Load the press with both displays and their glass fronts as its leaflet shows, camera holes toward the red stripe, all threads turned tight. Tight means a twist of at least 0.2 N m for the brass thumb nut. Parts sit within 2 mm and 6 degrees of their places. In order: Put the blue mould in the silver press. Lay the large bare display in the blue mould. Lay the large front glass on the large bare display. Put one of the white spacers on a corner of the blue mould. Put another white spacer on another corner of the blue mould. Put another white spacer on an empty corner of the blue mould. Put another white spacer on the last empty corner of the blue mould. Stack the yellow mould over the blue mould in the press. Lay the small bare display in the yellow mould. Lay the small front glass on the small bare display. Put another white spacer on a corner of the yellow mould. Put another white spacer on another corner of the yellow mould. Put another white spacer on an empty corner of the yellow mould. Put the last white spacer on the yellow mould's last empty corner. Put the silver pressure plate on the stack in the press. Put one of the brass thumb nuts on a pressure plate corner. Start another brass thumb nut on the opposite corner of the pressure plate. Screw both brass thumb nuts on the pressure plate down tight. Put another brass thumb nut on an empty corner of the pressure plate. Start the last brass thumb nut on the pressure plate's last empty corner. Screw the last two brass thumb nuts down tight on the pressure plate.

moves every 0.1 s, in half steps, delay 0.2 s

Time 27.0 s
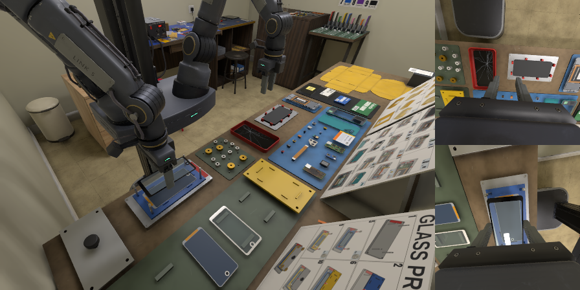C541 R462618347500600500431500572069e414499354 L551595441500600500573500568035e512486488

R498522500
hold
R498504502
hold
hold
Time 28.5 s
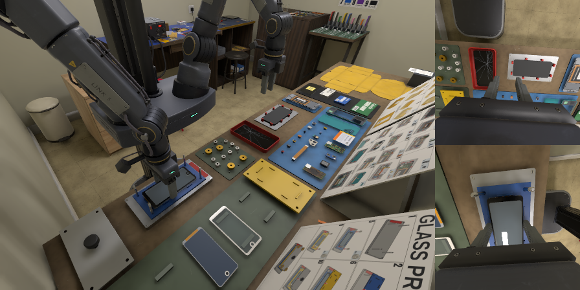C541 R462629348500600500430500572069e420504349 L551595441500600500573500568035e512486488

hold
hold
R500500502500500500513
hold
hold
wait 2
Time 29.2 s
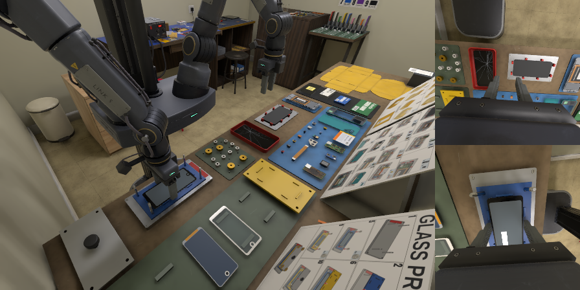C541 R462630348500600500430500571078e421504349 L551595442500600500573500568035e512486488

hold
R498490502
R500478502
R507462509
R518450518
R534444532
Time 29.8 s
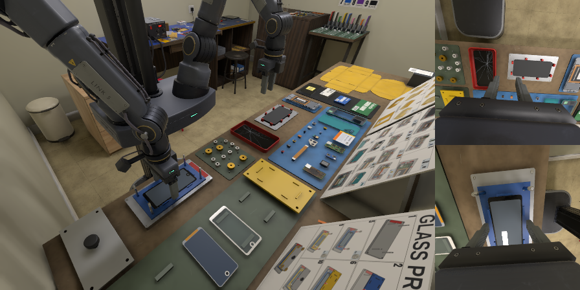C541 R463626348500600500430500572082e419502351 L551595441500600500573500568035e512486488

R551446544500500500460
R569456561500500500460
R583468575500500500460
R590484582
R596494586500500500460
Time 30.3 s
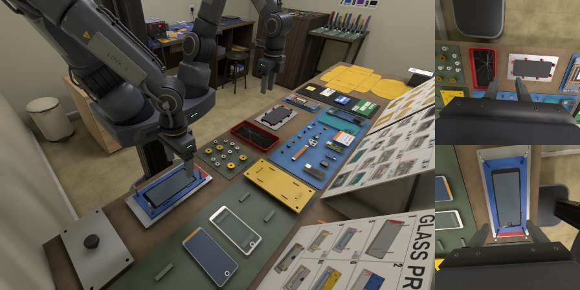C541 R475614359500600500430500571082e421498356 L551595442500600500573500568035e512486488

R592506580500500500460
R587516577
R571526562
R556534550
R538536534
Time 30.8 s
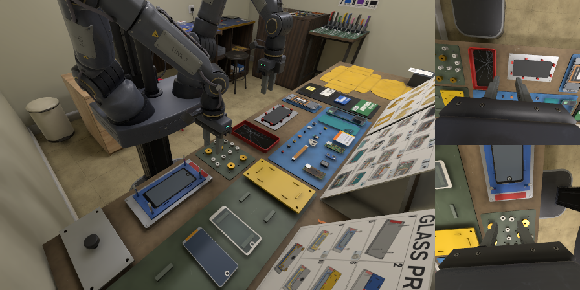C541 R499615379499600500430500571039e443502361 L551595442500600500573500568035e512486488

R525534523
R509522511
R502514504
R498506500
hold
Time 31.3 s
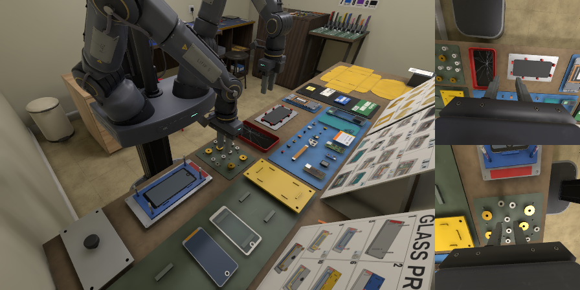C541 R507623386500600500430500571024e457509364 L551595442500600500573500568035e512486488

hold
hold
R498520498
R496540498
R496546500
R498532502
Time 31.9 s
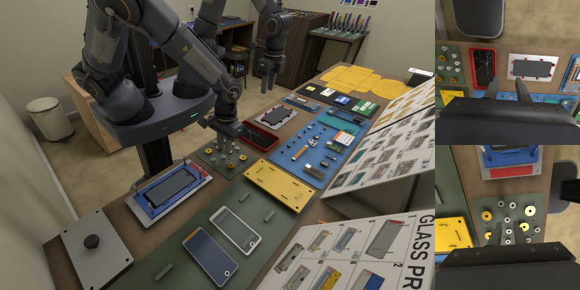C541 R507625386500600500430500571024e458510364 L551595442500600500573500568035e512486488

R498516500
hold
hold
R498498500500500498486
hold
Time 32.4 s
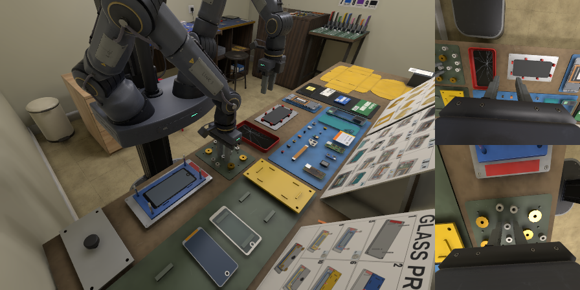C541 R507633386500600500430500571024e462513364 L551595442500600500573500568035e512486488

R498498500500500500500
hold
hold
hold
hold
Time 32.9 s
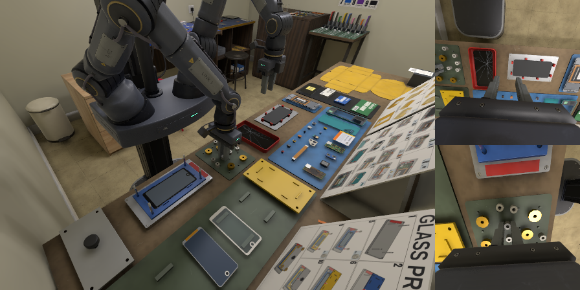C541 R507633386500600500430500571014e462513364 L551595442500600500573500568035e512486488

R498498500500500500496
R498498500500500500505
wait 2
R498490500
R498478498
R493458495e471482489
R487442489
R475432473
R461432458
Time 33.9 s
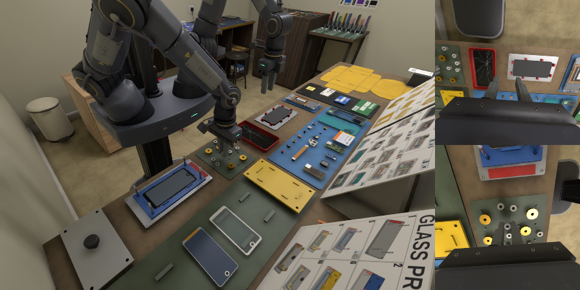C541 R506625384500600500430500571014e456509363 L551595442500600500573500568035e512486488

R445444440
R433458423
R421478410
R415492405
R410500400
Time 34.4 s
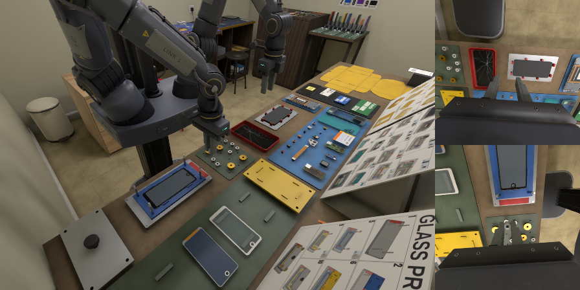C541 R494613371500600500430500571014e439502359 L551595442500600500573500568035e512486488

R412502399
R412504399
R415504403
R422502412
R431502421
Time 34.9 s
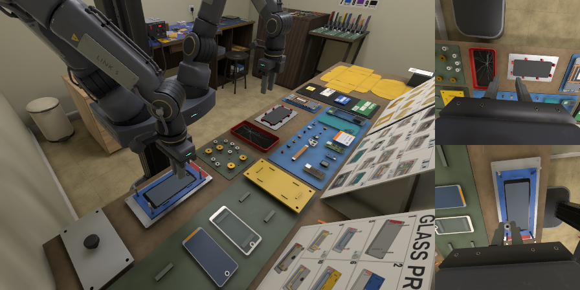C541 R472613345500600500430500571014e418499354 L551595442500600500573500568035e512486488

R447502440
R461500456
R475498473
R486500485
hold
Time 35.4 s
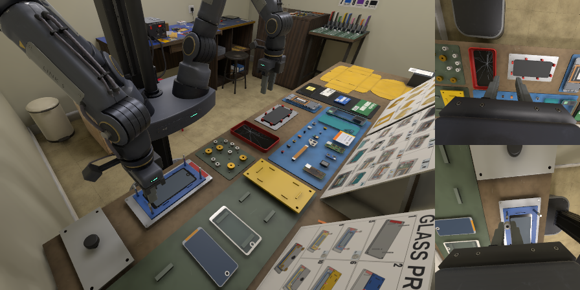C541 R457614329500600500430500571014e407500353 L551595441500600500573500568035e512486488

R498502500
hold
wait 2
R498500502
R498504502
R498512502
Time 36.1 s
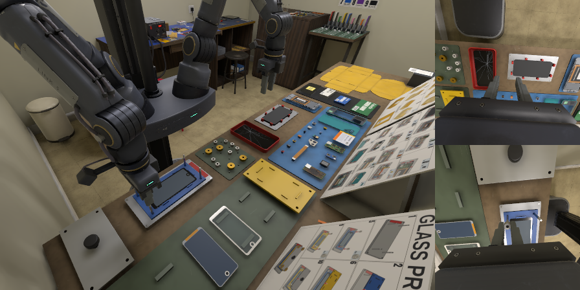C541 R456614328500600500430500571014e406500353 L551595441500600500573500568035e512486488

R500514502
R500510502
hold
hold
hold
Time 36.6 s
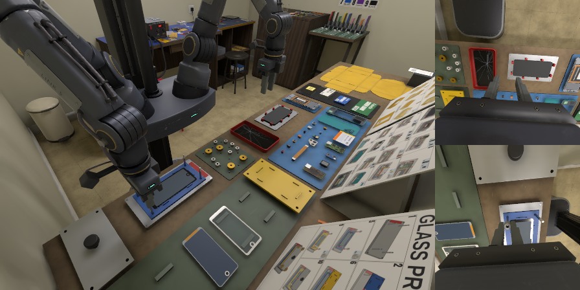C541 R456617328500600500430500571014e407501351 L551595441500600500573500568035e512486488

R498518500
R498536500
R498548502
R500546502
R500536502
R498522500
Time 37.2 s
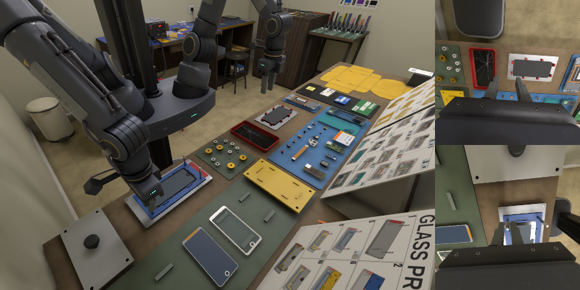C541 R456623328500600500430500571014e410504348 L551595441500600500573500568035e512486488

R498508500
hold
hold
R500498502500500500510
hold
hold
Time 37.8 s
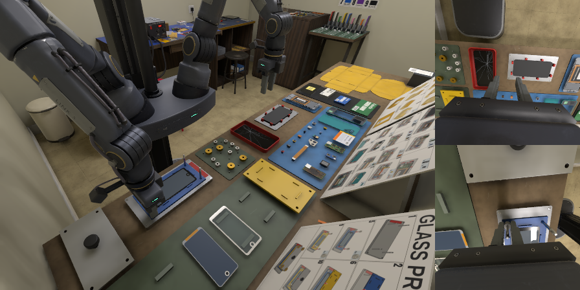C541 R456629328500600500430500571014e412507345 L551595441500600500573500568035e512486488

hold
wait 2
R498488500
R498476500
R498456502
R500442504
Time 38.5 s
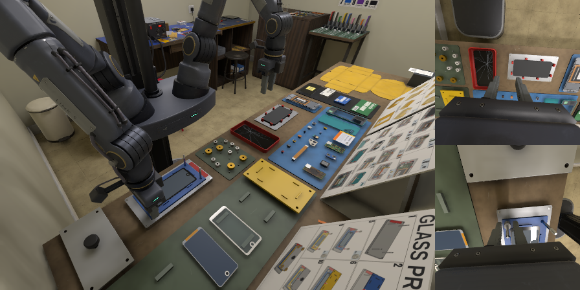C541 R456628328500600500430500571024e412507345 L551595441500600500573500568035e512486488

R505430509
R512430517
R526440533
R542456550
R558474570e523492507
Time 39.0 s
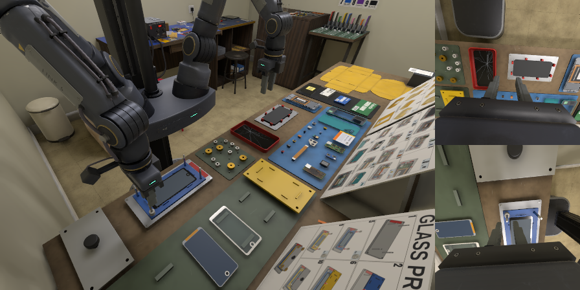C541 R458612330500600500430500571024e407498355 L551595442500600500573500568035e512486488

R574486586
R584494599
R590498604
R591500608
R591498606
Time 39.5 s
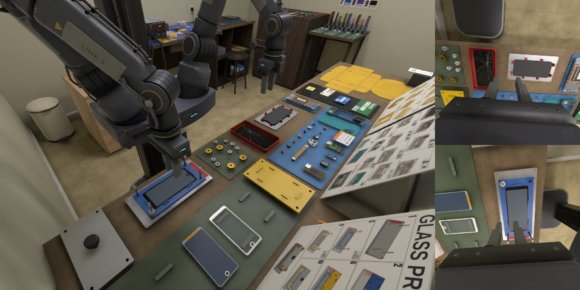C541 R474607347500600500430500571024e415497356 L551595441500600500573500568035e512486488

R591498608
R591498606
R582502597
R572508586
R560520572
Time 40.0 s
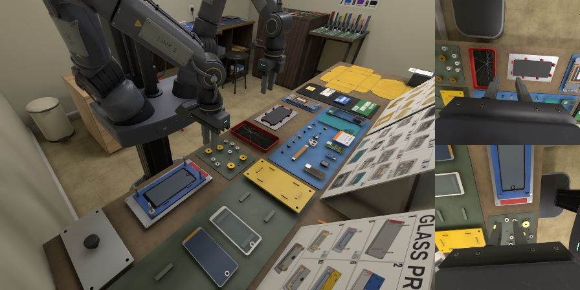C541 R498607374499600500430500571024e438500360 L551595442500600500573500568035e512486488

R544532553
R528546533
R516552518
R505552509
R500544504
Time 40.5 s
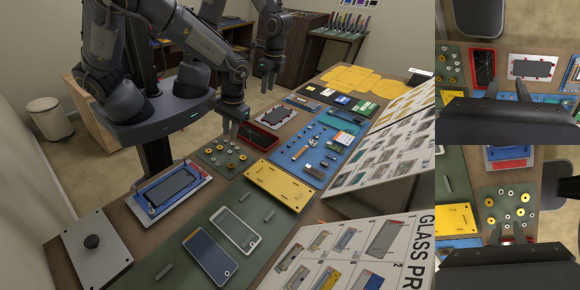C541 R512613391499600500430500571024e456506367 L551595442500600500573500568035e512486488

R498530500
R498518498
R498508498
R496502500
hold
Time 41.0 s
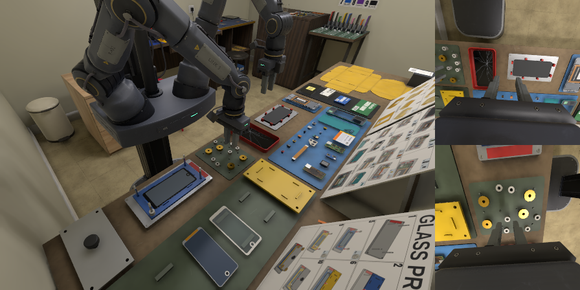C541 R513624392500600500430500571024e462511367 L551595442500600500573500568035e512486488

hold
R498520500
R498540500
R498544502
R498532500
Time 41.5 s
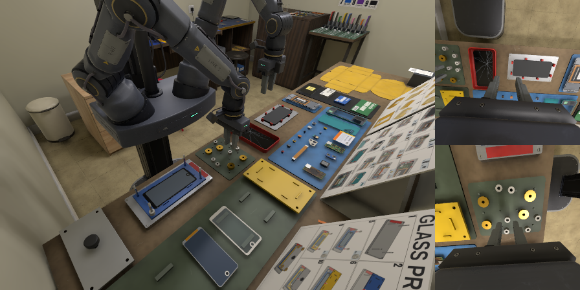C541 R513625392500600500430500571024e463512367 L551595442500600500573500568035e512486488

R498516500
hold
hold
R498498500500500498486
hold
hold
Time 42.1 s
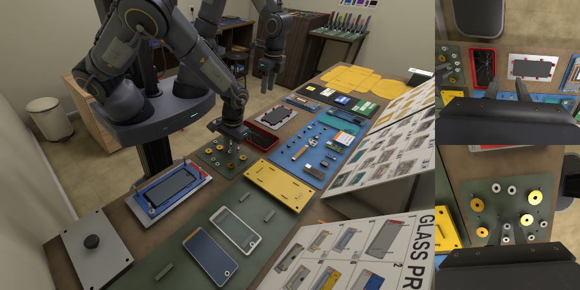C541 R513633392500600500430500571024e467516368 L551595442500600500573500568035e512486488

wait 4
R498498500500500500496
hold
hold
R498488500
R496474498
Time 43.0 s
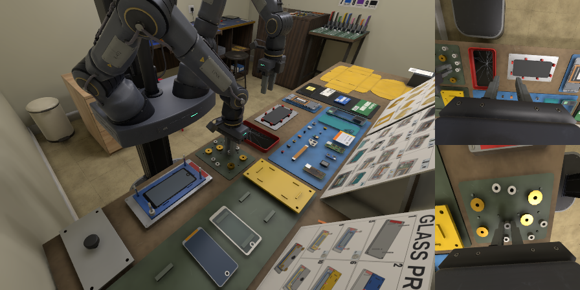C541 R513632392500600500430500571014e467515368 L551595442500600500573500568035e512486488

R491454493
R484442482e458472481
R472434465
R458434446
R441446424
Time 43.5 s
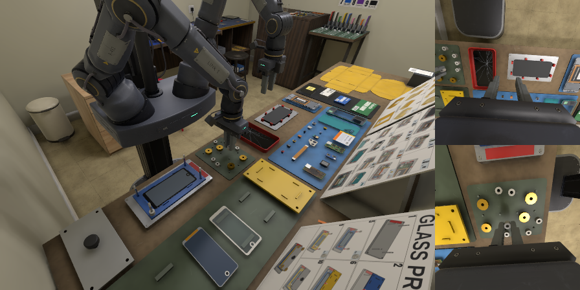C541 R512624390501600500430501571014e461511366 L551595442500600500573500568035e512486488

R432466411
R427484406
R430496411
R444502428
R460504446
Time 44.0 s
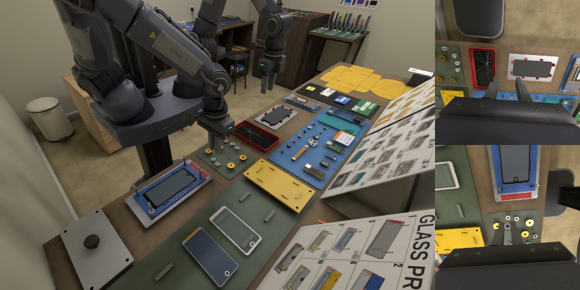C541 R496613369501600500430500571014e436502356 L551595442500600500573500568035e512486488

R474502467
R484500482
R493500495
hold
hold
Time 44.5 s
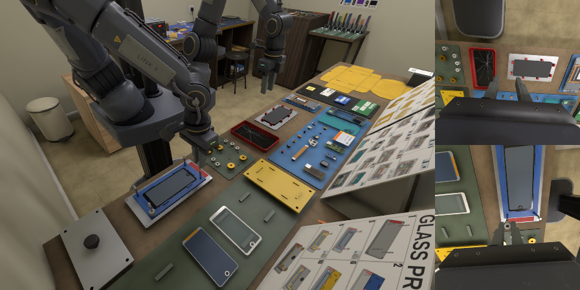C541 R488614359501600500430500571014e430502354 L551595442500600500573500568035e512486488

R498500500
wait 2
R500502502
R500506502
R500512502
R498514502
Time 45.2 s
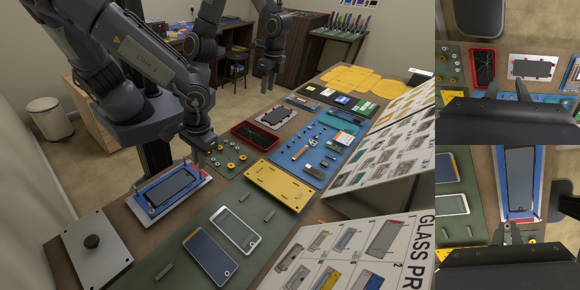C541 R488614359500600500430500571014e430502354 L551595442500600500573500568035e512486488

R498510502
hold
R498500500
hold
R498502500
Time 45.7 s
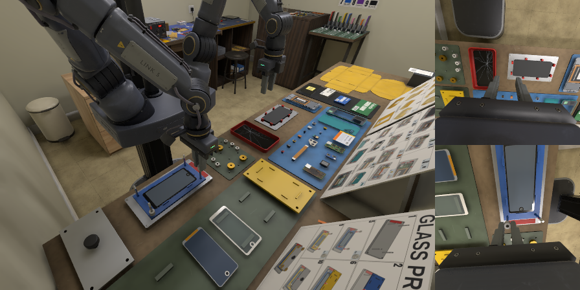C541 R488617359500600500430500571014e432503354 L551595442500600500573500568035e512486488

R498518502
R498534502
R498546500
R498546500
R498536500
R498522500
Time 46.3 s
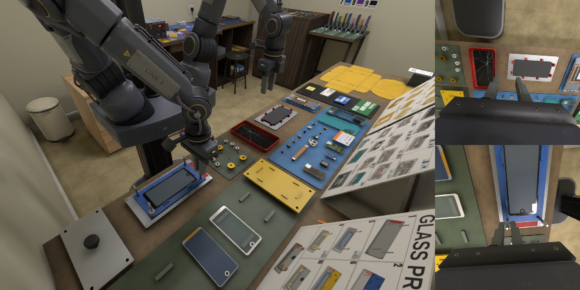C541 R488623359500600500430500571014e436506352 L551595442500600500573500568035e512486488

R498510500
hold
hold
R498500500500500500510
hold
hold
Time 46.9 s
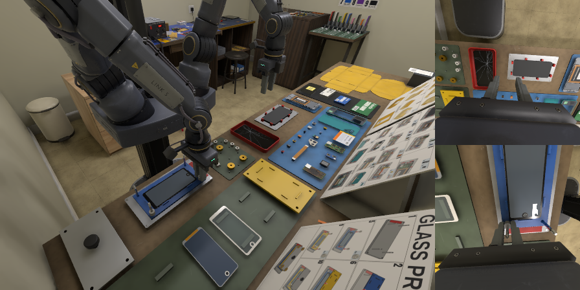C541 R488629359500600500430500571014e439509351 L551595442500600500573500568035e512486488

hold
hold
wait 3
R500488502
R500476502
R498458502
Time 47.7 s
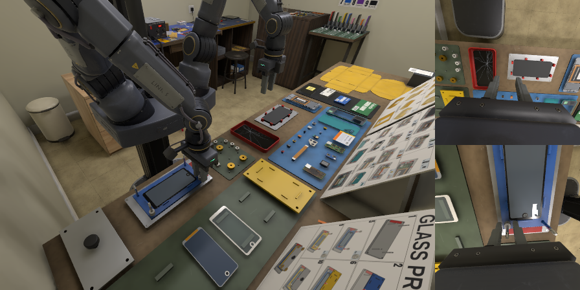C541 R488628359500600500430500571024e439508351 L551595442500600500573500568035e512486488

R498444502
R499432506
R502430516500502500500
R506438534500504500500
R512454553500506500500
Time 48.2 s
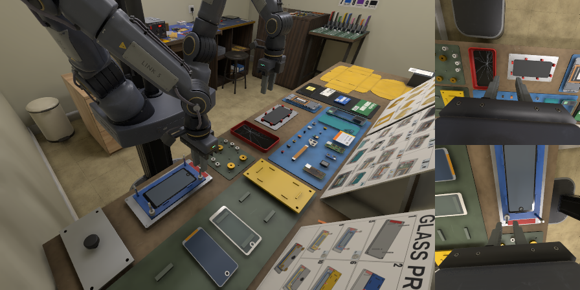C541 R488616360500600500430500571024e433503354 L551595442500600500573500568035e512486488

R519470578500506500500
R521484598500508500500e533492526
R525494614500510500500e550496533
R525500618502512500500
R525504616502512500500
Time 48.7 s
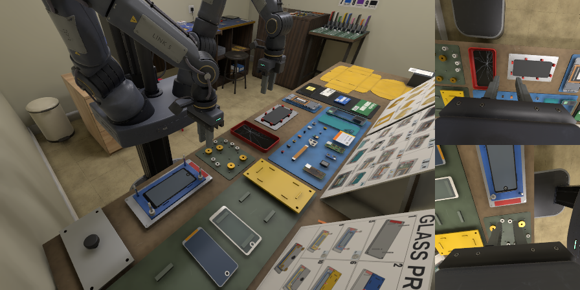C541 R493607381500600499435501576024e436497363 L551595442500600500573500568035e512486488

R522510602500510500500
R517522581500508500500
R513534559
R506546534502502500500
R502552518
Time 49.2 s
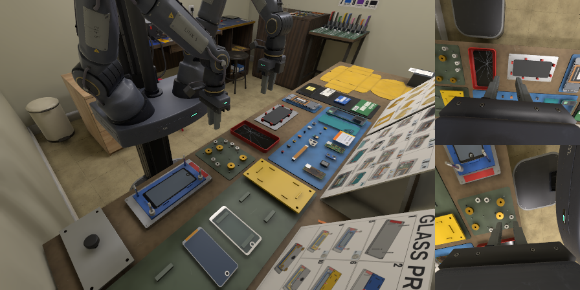C541 R499610403500600499442500581024e449498372 L551595442500600500573500568035e512486488

R499550508
R498542504
R498530500
R498516498
R498506498
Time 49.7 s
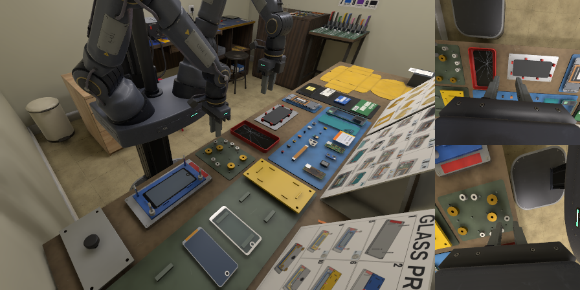C541 R500623407500600500442500581024e460504376 L551595442500600500573500568035e512486488

hold
hold
hold
R498520500500510500500
R498538498500518500500
R498544500500516500500
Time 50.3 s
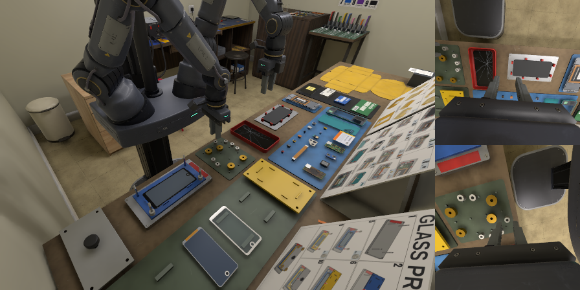C541 R500624407500600500442500582024e462505376 L551595442500600500573500568035e512486488

R498532500
R498518500
hold
hold
R498498500500500498486
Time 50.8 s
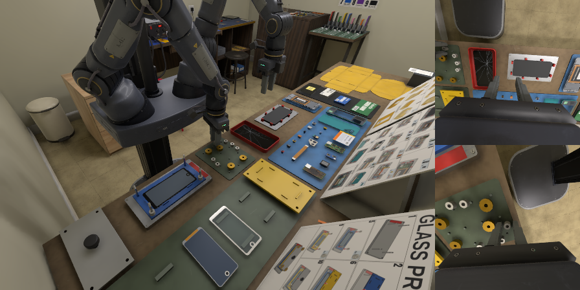C541 R500633406500600500450500586024e467508379 L551595442500600500573500568035e512486488

hold
hold
hold
hold
hold
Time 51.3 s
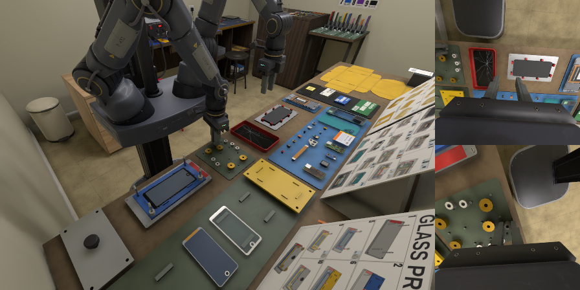C541 R500633406501600500450500586014e467508379 L551595442500600500573500568035e512486488

R498498500500500500495
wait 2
R498488500
R496474498
R491456493
R482442484
R468432467
R454432449
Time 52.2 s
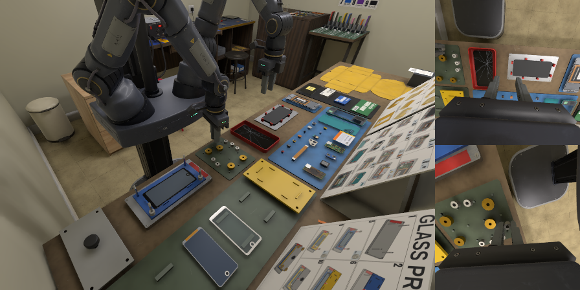C541 R499628406501600500450500586014e463505378 L551595442500600500573500568035e512486488

R436446429
R422462414
R410480400
R405494394
R403502392
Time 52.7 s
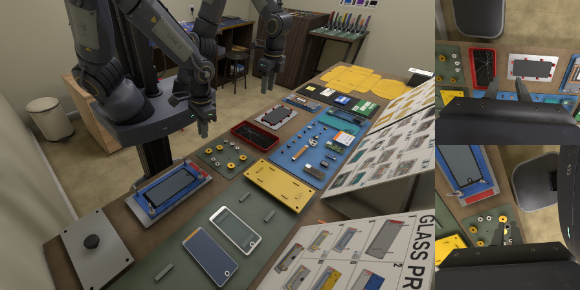C541 R486613392501600500450500586014e440495369 L551595442500600500573500568035e512486488

R403504392
R405504392
R406504396
R415502403
R426500416
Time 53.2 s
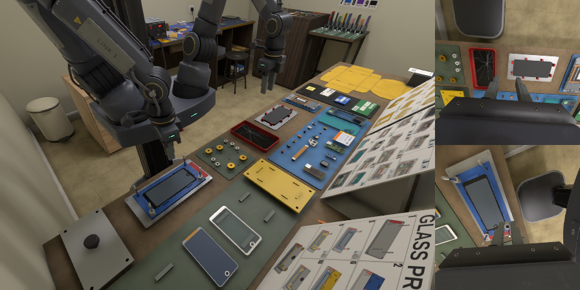C541 R462613364501600501450500586014e414492363 L551595442500600500573500568035e512486488

R438500431
R454502451
R472500469
R484500484
R493500495
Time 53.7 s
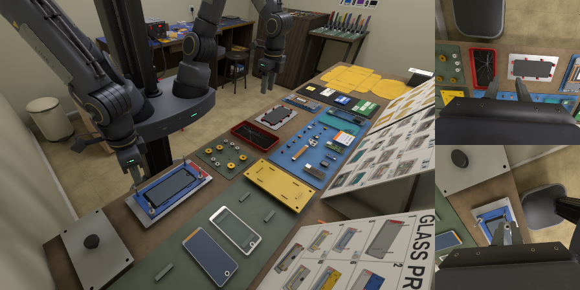C541 R444614344501600500450500586014e401492364 L551595441500600500573500568035e512486488

hold
R500500500
hold
hold
hold
R500502502
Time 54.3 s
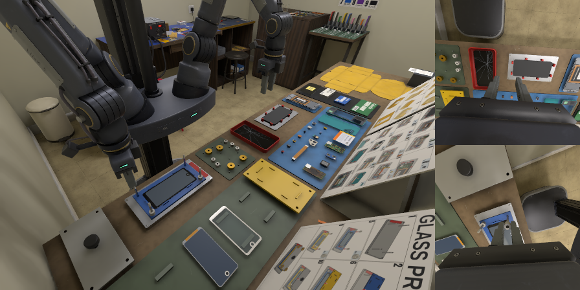C541 R442614342500600500450500586014e401493364 L551595441500600500573500568035e512486488

R500506502
R500512502
R498514502
hold
hold
R500500502
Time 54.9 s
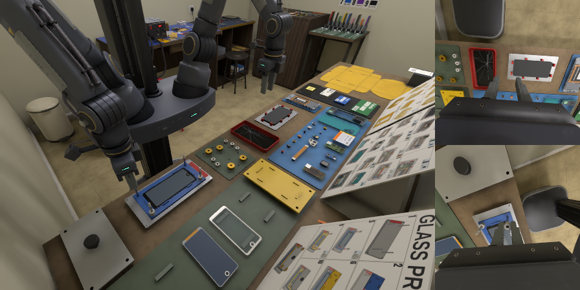C541 R442617342500600500450500586014e402494362 L551595441500600500573500568035e512486488

hold
hold
R498518500
R498536500
R498548500
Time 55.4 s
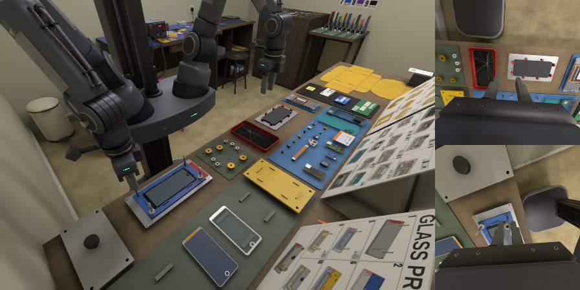C541 R442617342500600500450500586014e402494361 L551595441500600500573500568035e512486488

R498546502e524526465
R498534502e519522472
R498522502e514514482
R500510500e507506493
Re504504498
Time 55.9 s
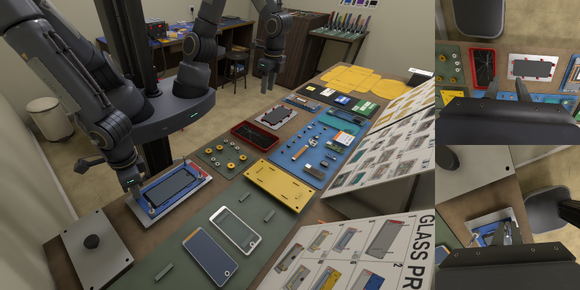C541 R442628342500600500450500586014e408499353 L551595441500600500573500568035e512486488

hold
hold
R498498502500500500510
hold
hold
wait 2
